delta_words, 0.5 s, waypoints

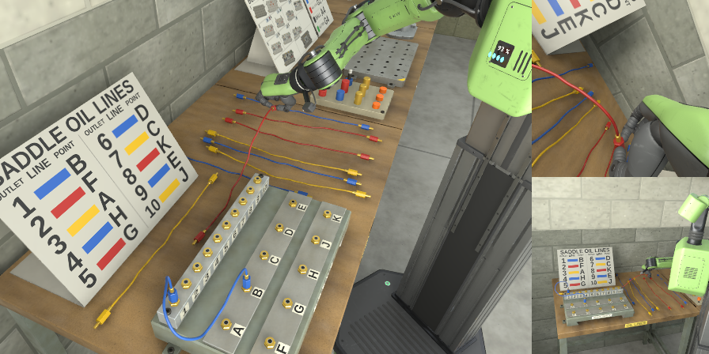R 38 577 951, 3 89 46, -94 -13 31, 3, tips 18 35 106, 18 59 108, 7 45 62, -10 43 55. Base. Camera 706, 2 65 76, 100 -3 0

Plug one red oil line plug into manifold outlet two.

R left 28 up 35 near 37 tipnear 1 ccw 14 tipleft 4 close 3t501509495i502491495m500500500r500500500 B500500500
